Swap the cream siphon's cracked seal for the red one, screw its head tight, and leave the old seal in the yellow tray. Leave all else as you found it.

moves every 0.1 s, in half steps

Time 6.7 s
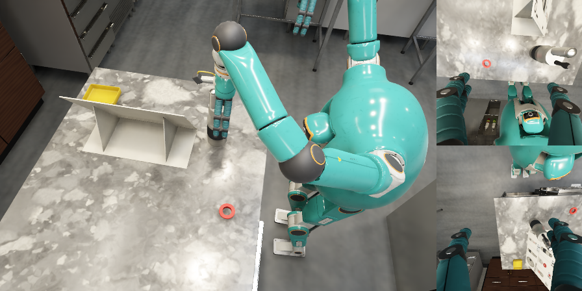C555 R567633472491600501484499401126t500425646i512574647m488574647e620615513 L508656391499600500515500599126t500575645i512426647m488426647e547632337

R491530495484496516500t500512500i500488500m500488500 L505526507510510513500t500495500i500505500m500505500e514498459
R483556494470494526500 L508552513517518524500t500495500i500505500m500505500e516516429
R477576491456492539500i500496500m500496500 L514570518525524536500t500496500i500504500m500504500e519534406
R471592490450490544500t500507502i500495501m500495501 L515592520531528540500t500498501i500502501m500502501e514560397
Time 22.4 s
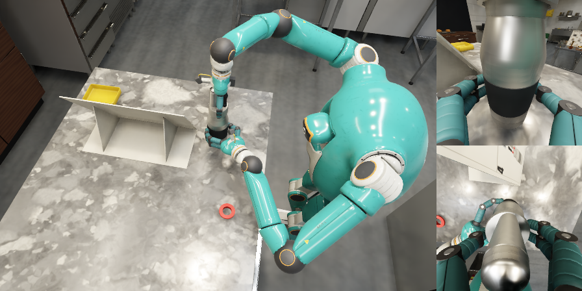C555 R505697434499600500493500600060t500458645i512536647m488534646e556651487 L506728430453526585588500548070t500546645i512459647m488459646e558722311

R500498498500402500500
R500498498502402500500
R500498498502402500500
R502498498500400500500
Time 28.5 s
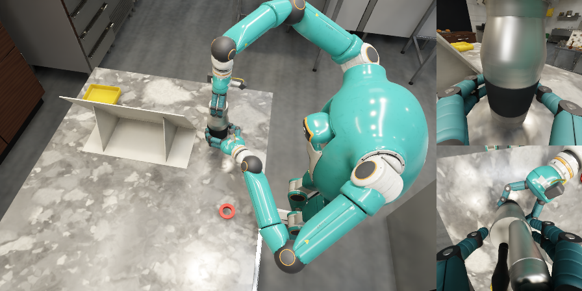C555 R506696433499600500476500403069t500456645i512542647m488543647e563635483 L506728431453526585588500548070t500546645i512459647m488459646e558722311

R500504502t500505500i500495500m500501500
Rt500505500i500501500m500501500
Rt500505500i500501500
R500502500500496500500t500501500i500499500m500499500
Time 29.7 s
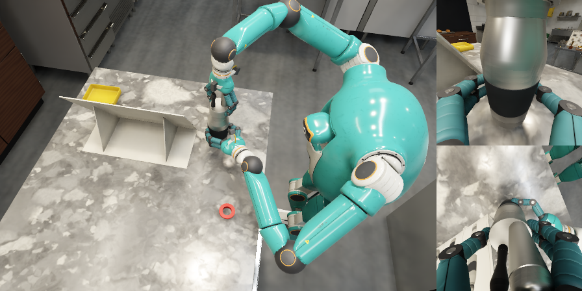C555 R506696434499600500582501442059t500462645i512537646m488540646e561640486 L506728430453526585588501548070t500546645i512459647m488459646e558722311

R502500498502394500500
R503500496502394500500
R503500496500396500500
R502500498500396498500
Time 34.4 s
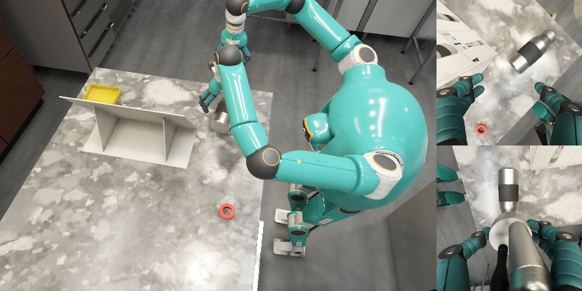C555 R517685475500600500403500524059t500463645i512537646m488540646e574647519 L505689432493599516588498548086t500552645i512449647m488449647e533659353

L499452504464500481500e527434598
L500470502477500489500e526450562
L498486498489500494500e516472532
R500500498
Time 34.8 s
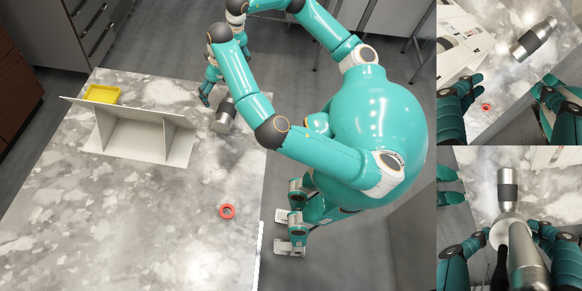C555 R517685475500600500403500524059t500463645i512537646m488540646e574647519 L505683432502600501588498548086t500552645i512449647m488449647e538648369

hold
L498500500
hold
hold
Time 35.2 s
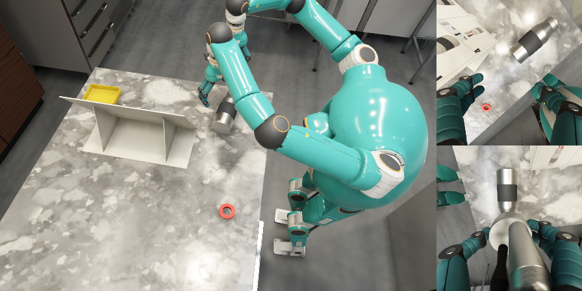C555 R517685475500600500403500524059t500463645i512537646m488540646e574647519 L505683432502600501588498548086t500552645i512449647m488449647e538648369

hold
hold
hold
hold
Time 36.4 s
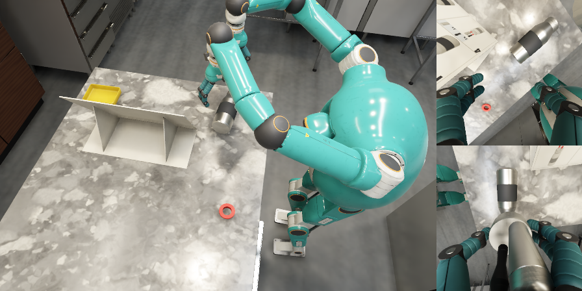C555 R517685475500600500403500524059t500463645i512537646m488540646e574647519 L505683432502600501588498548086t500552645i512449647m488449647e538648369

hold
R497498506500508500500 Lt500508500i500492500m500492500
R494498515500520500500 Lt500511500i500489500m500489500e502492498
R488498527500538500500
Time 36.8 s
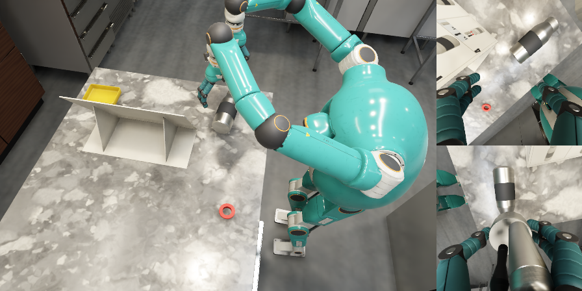C555 R516685477500600500406500535059t500463645i512537646m488540646e574647519 L505683432502600501588498548101t500560645i512441647m488441647e538647369

R485496538500552500500 L502500502
R482496546500562500500 L505508511498506502500e503494508
R479498548500566500500 L511520522494514503500
R479498548500566500500 L519538539489524507500
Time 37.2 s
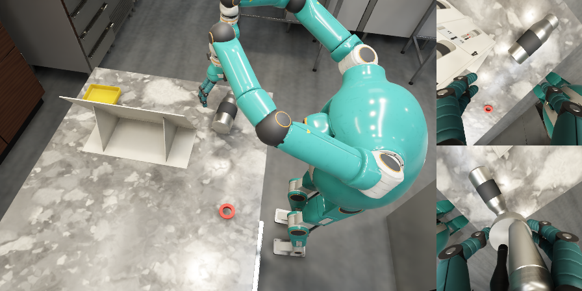C555 R512684487500600500432500574059t500463645i512537646m488540646e575647520 L506686435500600498591501542107t500563645i512438647m488438647e539647371

R479496548500568502500 L525552556487534510500
R481496548500568502500e506492501 L530562565484542512500
R481496548500566500500e502492498 L533568569484544512500
R482496546500564500500e499496496 L535568571484544512500
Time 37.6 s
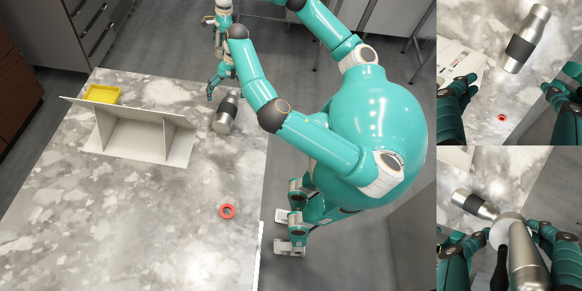C555 R508684498500600500477500597059t500463645i512537646m488540646e576645521 L513700449489599487599512511107t500563645i512438647m488438647e542651384

R482502542500558500500e496502497 L533570569482544512500
R486494530500542502500e499496496 L529562567484542514500
R492500517500526500500 L528562558486538512500
R497498508500512500500 L522544543491530509500
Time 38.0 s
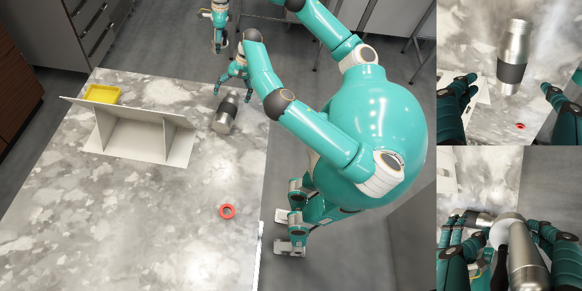C555 R505684503500600500506500600059t500463645i512537646m488540646e575646520 L519714463476595481596520479108t500563645i512438647m488438647e548657399

R500498502 L513526526493518505500
L506512513
L501502504500502500500
hold
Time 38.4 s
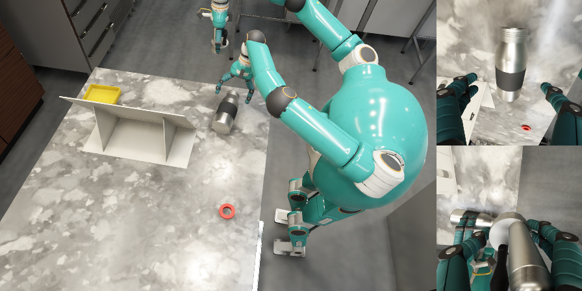C555 R505684503500600500506500600059t500463645i512537646m488540646e575646520 L520716465473594480594521473108t500563645i512438647m488438647e551659403

L500500498
hold
hold
hold
L498506498t500493500i500504500m500505500
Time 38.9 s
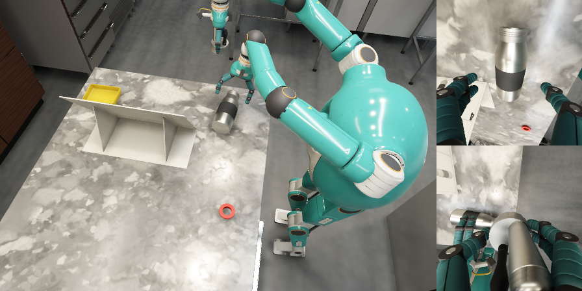C555 R505684503500600500506500600059t500463645i512537646m488540646e575646520 L520716465473594481594521473107t500563645i512438647m488438647e550659403

L497516496
L493532493i500504500m500505500
L489546490t500498500i500504500m500505500
L487554488i500505500m500505500
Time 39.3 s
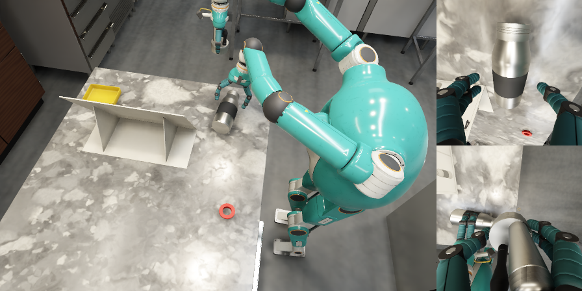C555 R505684503500600500506500600059t500463645i512537646m488540646e575646520 L518724463473594480594521473095t500557645i512443647m488444647e549662402

L488556486t500499500m500505500
L487550488t500498500i500505500m500505500
L489540492t500497500i500505500m500505500
L493528495t500497500i500505500m500505500
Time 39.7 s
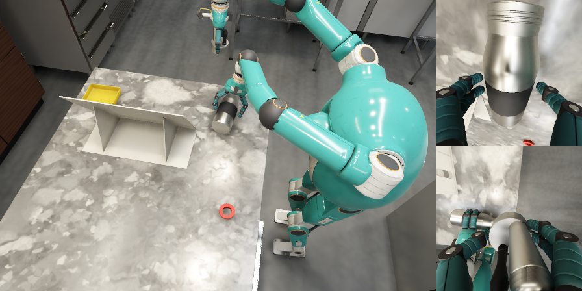C555 R505684503500600500506500600059t500463645i512537646m488540646e575646520 L515734461473594480594521473088t500555645i512449647m488450647e546668400

L496516497t500496500i500505500m500505500
L498508498t500496500i500505500m500505500
Lt500496500i500505500m500505500
Lt500496500i500505500m500505500
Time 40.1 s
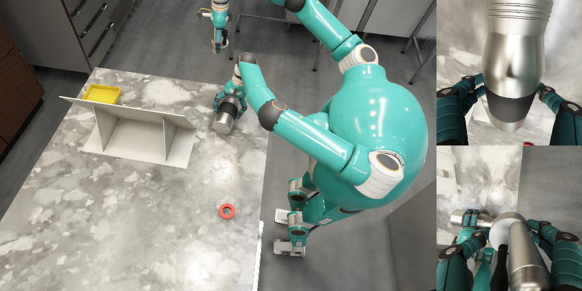C555 R505684503500600500506500600059t500463645i512537646m488540646e575646520 L515736461473594481594521473078t500551645i512454647m488456647e546669400

Lt500496500i500505500m500505500
L500500500t500501500i500505500m500505500
Li500505500m500500501
Lt500492500m500505500
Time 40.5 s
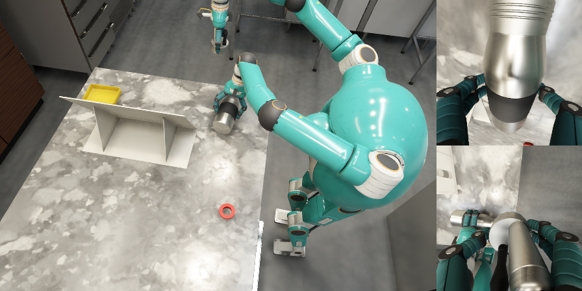C555 R505684503500600500506500600059t500463645i512537646m488540646e575646520 L515736461473594481594521473076t500551645i512458647m488457647e546669400

Lt500476498i500513498m500514498
Lt500463494i500523496m500525495
Lt500462492i500527495m500528494
Lt500462491i500529494m500530493
Lm500531493
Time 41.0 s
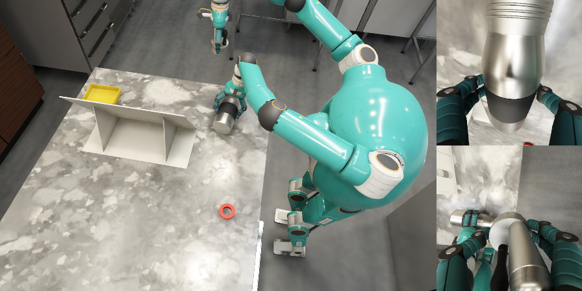C555 R505684503500600500506500600059t500463645i512537646m488540646e575646520 L515736461473594481594521473071t500546645i512458647m488458647e546670400

Li500530494
hold
L500496500
hold
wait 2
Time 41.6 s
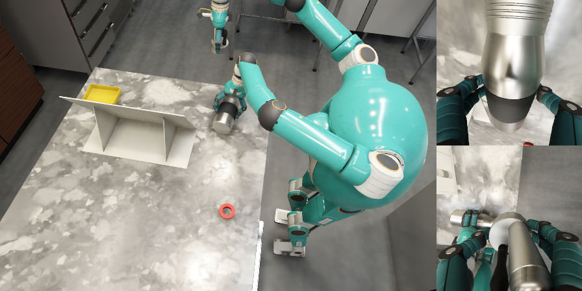C555 R505684503500600500506500600059t500463645i512537646m488540646e575646520 L515736461473594480594521473071t500546645i512458647m488458647e546670400

L502488500
L502476500
L500460500
L500446498502500500500
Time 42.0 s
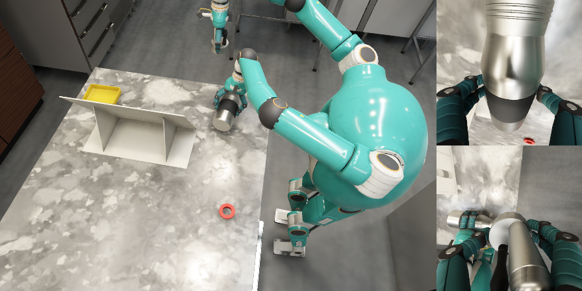C555 R505684503500600500506500600059t500463645i512537646m488540646e575646520 L515730461473594481594521473071t500546645i512458647m488458647e546667399

L499446492510496499500
L498456484520494499500
L496468473534490501500
L495478465544488500500
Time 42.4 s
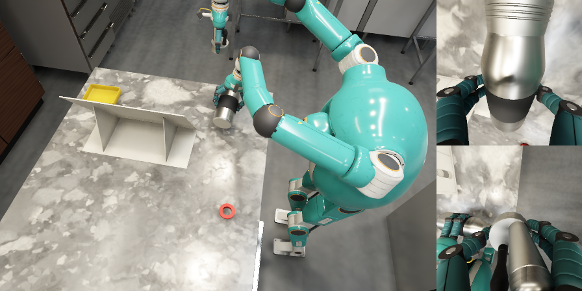C555 R505684504500600500506500600059t500463645i512537646m488540646e575646520 L514722457473596498595526483071t500546645i512458647m488458647e540661387

L495486461551486499500
L497488461553486499500
L497490461553486499500
L497492459553486499500
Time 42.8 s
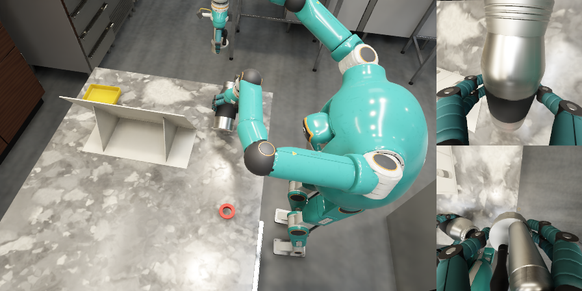C555 R505684503500600500506500600059t500463645i512537646m488540646e575646520 L513720449472590533596529504071t500546645i512458647m488458647e533664359

L497492461551486499500
L495492461551486499500
L495492461553486499500
L497494461553486499500
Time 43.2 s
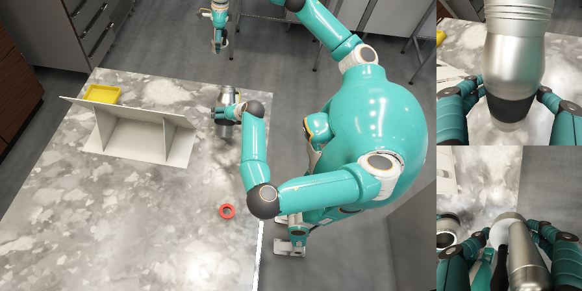C555 R505684503500600500506500600059t500463645i512537646m488540646e575646520 L512718441466571562594522525071t500546645i512458647m488458647e534674333

L497494463553486499500
L497494463553484499500
L497494463552486501500
L497496465550488501500
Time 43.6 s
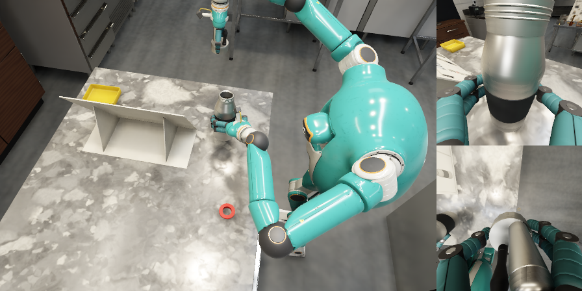C555 R505684503500600500506500600059t500463645i512537646m488540646e575646520 L511716434459542581590508542071t500546645i512458647m488458647e543692314

L498504471540488499500
L499510480530490500500
L499520490518496502500e540580491
L501526496e530566502
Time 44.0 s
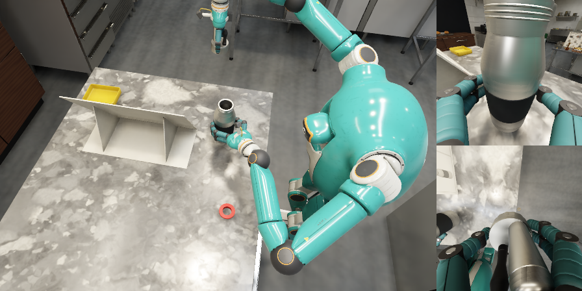C555 R505684503500600500506500600059t500463645i512537646m488540646e575646520 L511719430454526585588500547071t500546645i512458647m488458647e553711308

L500522498502498500500
L500512500
L500506500
hold
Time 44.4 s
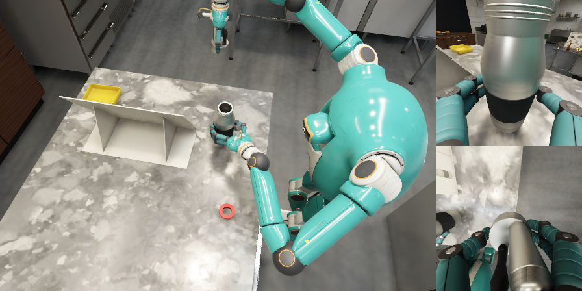C555 R505684503500600500506500600059t500463645i512537646m488540646e575646520 L511722430454526585588500548071t500546645i512458647m488458647e556717309

hold
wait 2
L502500500e504508503
Le506512503
L500502500
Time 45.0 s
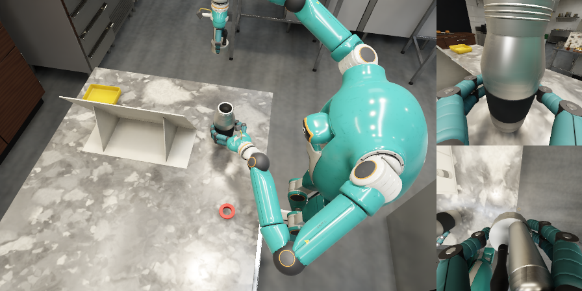C555 R505684503500600500506500600059t500463645i512537646m488540646e575646520 L511722430454526585588500548071t500546645i512458647m488458647e556718309

L500506500e508516503
L500508500e512520504
L500508498e510518503
L500506498e510516503
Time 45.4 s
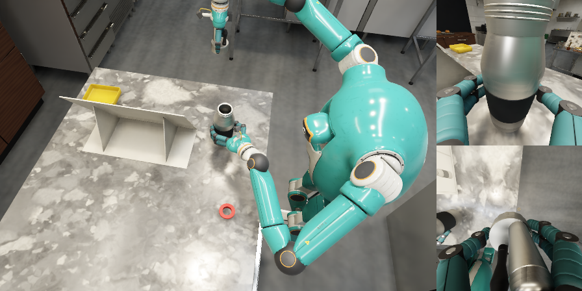C555 R505684503500600500506500600059t500463645i512537646m488540646e575646520 L511724430454526585588500548071t500546645i512458647m488458647e558721310

L502510500e510518503
L500506500e508514503
L500510500
L500498500500500500500
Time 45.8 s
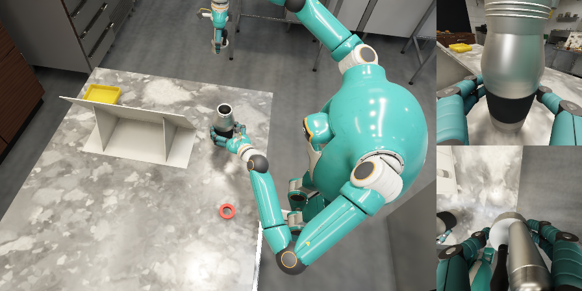C555 R505684503500600500506500600059t500463645i512537646m488540646e575646520 L511725431454525585588500548071t500546645i512458647m488458647e560724311

L502498498
L502498498
hold
hold
hold
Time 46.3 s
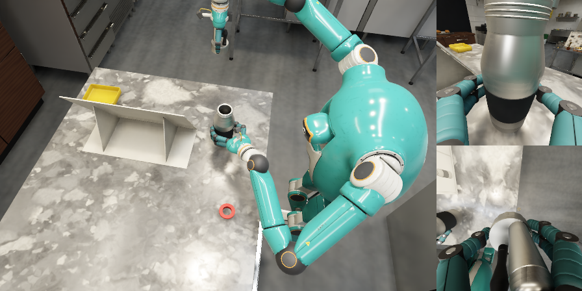C555 R505684503500600500506500600059t500463645i512537646m488540646e575646520 L511725430454526585588500548071t500546645i512458647m488458647e559724311

L500498498t500467494i500527495m500529495
L503500496t500485499i500513499m500513499
Lt500501500i500499500m500499500
Lt500502500i500498500m500498500
Lt500503500i500497500m500497500
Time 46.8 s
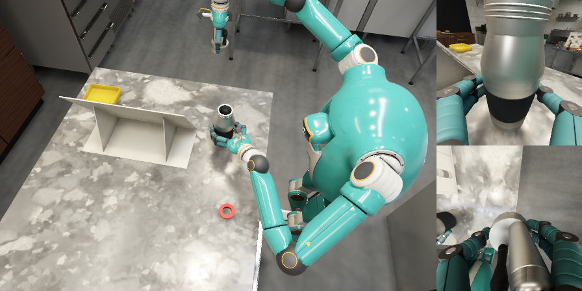C555 R505684503500600500506500600059t500463645i512537646m488540646e575646520 L511725430454525585588500548075t500548645i512456647m488456647e560724310

L500500498t500503500i500497500m500497500
L505498493t500506500i500493500m500493500
L508498485
L516498472t500502501
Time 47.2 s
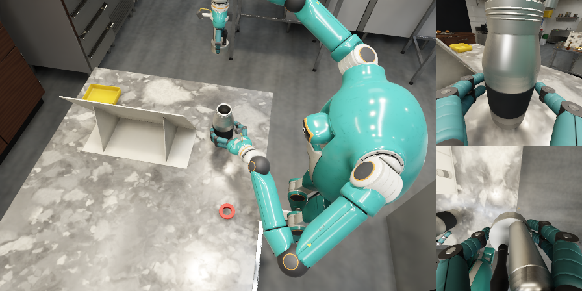C555 R505684503500600500506500600059t500463645i512537646m488540646e575646520 L512725428454525585588500548086t500553645i512450647m488450647e561724309

L521496461i500498500m500498500
L524496453498500500500
L525498449496500497500t500499500
L515498435485500492500e520442444
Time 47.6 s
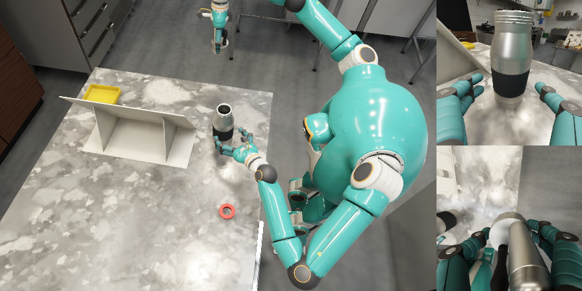C555 R505684503500600500506500600059t500463645i512537646m488540646e575646520 L517724418454527584588500548087t500553646i512448647m488448647e567720299

L504500424470502484500e502396440
L496500413457502478500e491354446
L492504406451500473500e493348461
L489502404447500473500e499372476
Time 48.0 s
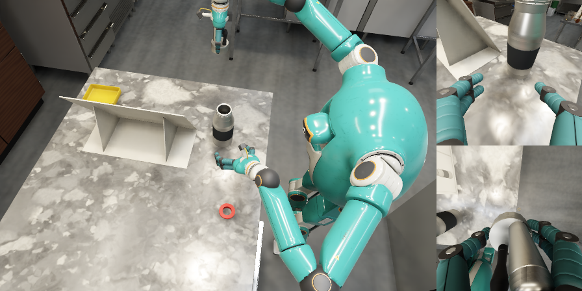C555 R505684503500600500506500600059t500463645i512537646m488540646e575646520 L517725399460556572588500548087t500553646i512448647m488448647e567692287

L489504404447500471500
L487502403447500471500
L488506406447500471500
L489506404447500471500
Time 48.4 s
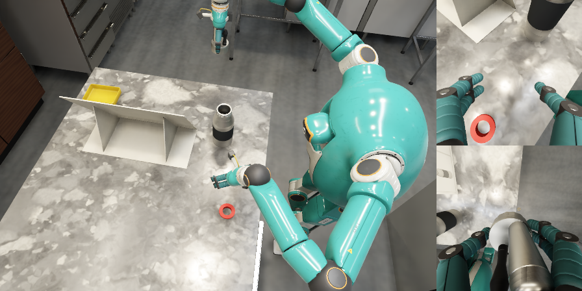C555 R505684503500600500506500600059t500463645i512537646m488540646e575646520 L515727377476586544588500548087t500553646i512448647m488448647e566677287

L488504406447500473500
L488506412449500473500
L489506420453500476500
L492506440464500481500e475486523
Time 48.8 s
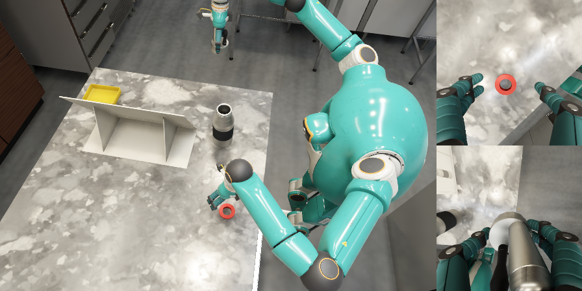C555 R505684503500600500506500600059t500463645i512537646m488540646e575646520 L513728357494599510588500548087t500553646i512448647m488448647e561674291

L495504465477500489500
L496502483489500494500
hold
hold
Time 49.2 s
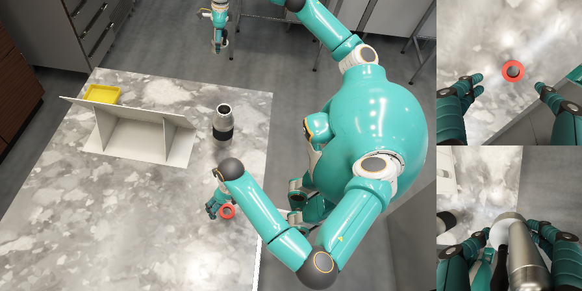C555 R505684503500600500506500600059t500463645i512537646m488540646e575646520 L512728352500600500588500548087t500553646i512448647m488448647e559673293

hold
hold
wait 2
L500502500
hold
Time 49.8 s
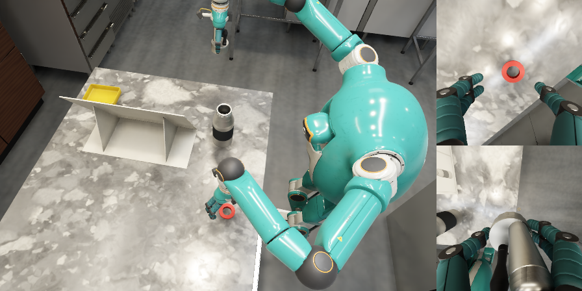C555 R505684503500600500506500600059t500463645i512537646m488540646e575646520 L512728352500600500588500548087t500553646i512448647m488448647e558673293

L500502500
hold
hold
L502510502t500496500i500503500m500503500
L503522504t500488500i500511500m500511500
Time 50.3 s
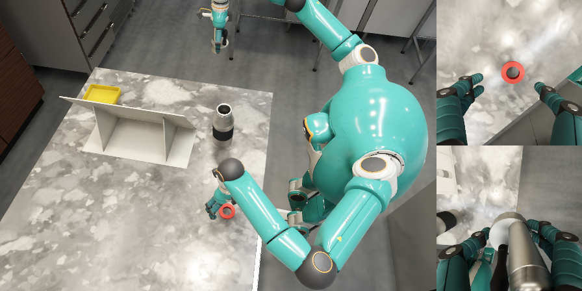C555 R505684503500600500506500600059t500463645i512537646m488540646e575646520 L513730352500600500588500548084t500551646i512449647m488449647e558673293

L505540507m500511500
L507554509i500511500m500511500
L505552509t500496500i500512500m500512500
L503542506t500497500i500512500m500512500
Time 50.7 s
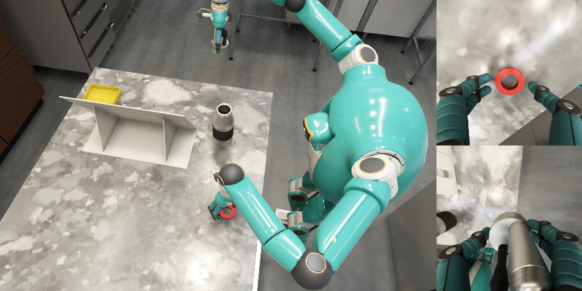C555 R505684503500600500506500600059t500463645i512537646m488540646e575646520 L514741354500600500588500548060t500541646i512463647m488463647e558678294

L502528502t500493500i500505500m500505500
L500518500t500490500i500505500m500505500
Lt500497499i500503499m500503499
Lt500495499i500506499m500506499
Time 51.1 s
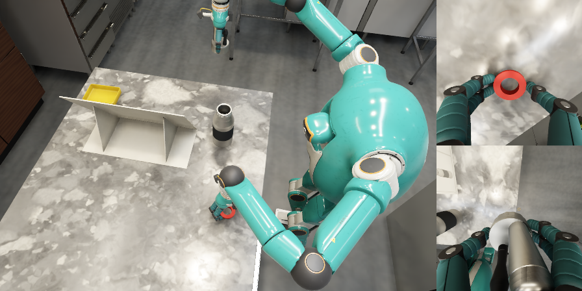C555 R505684503500600500506500600059t500463645i512537646m488540646e575646520 L514743354500600500588500548051t500536646i512469647m488468646e557680294

Lt500492498i500508498m500509498
Li500507499m500508499
Lt500491499
Lt500491499
hold
Lt500492499i500505500m500506500
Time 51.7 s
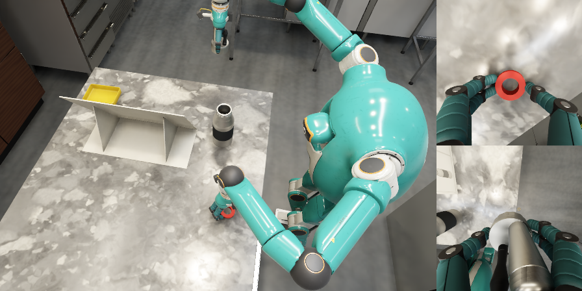C555 R505684503500600500506500600059t500463645i512537646m488540646e575646520 L514743354500600500588500548044t500533645i512472646m488472646e557680294

hold
Lt500492499i500506500m500507500
L502508498
hold
L502504498t500494499
L502500498t500496500i500504500m500504500
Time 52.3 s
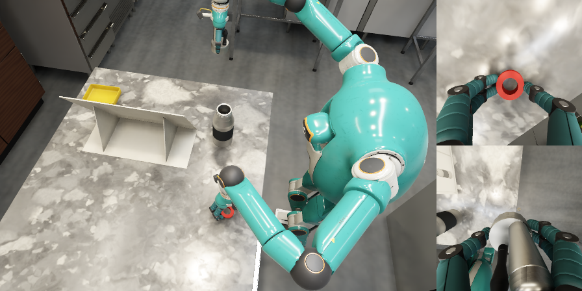C555 R505684503500600500506500600059t500463645i512537646m488540646e575646520 L513743354499600500588501548040t500531645i512474646m488473646e557680294

L502488498t500498500i500503500
L504474501t500499500i500502500m500502500
L502466500t500499500
L500468500i500501500m500501500
